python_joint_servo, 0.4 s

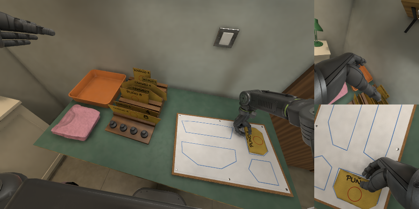R joints 80 36 -126 51 107 -73 -53, 482 -404 863, -48 -65 -58, 10 62 -78, 15, tips 13 26 104, 20 53 105, 5 53 105, -9 34 55, -18 33 50. L joints 56 112 -17 143 76 -66 139, 402 325 1349, 77 -45 -46, -45 -89 11, 81, tips 13 10 103, 18 -89 104, 3 -89 105, -11 -90 102, -24 -88 86. Torso joints 808. Base. Camera 127 11 1471, 61 9 -79, 15 -99 0
right.servo_j([1.397, 0.624, -2.199, 0.888, 1.873, -1.279, -0.920])
right.gripper.move(0.015)
right.move_thumb(0.013, 0.026, 0.104)
right.move_index(0.020, 0.053, 0.105)
right.move_middle(0.005, 0.053, 0.105)
right.move_ring(-0.009, 0.034, 0.055)
right.move_little(-0.018, 0.033, 0.050)
left.servo_j([0.971, 1.947, -0.295, 2.500, 1.331, -1.154, 2.433])
left.gripper.move(0.081)
left.move_thumb(0.013, 0.010, 0.103)
left.move_index(0.018, -0.089, 0.104)
left.move_middle(0.003, -0.089, 0.105)
left.move_ring(-0.011, -0.090, 0.102)
left.move_little(-0.024, -0.088, 0.086)
torso.move(0.808)
base.move(0.000, 0.000, 0.000)

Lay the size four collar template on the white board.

right.servo_j([1.398, 0.622, -2.197, 0.887, 1.874, -1.282, -0.918])
right.gripper.move(0.014)
right.move_index(0.020, 0.053, 0.106)
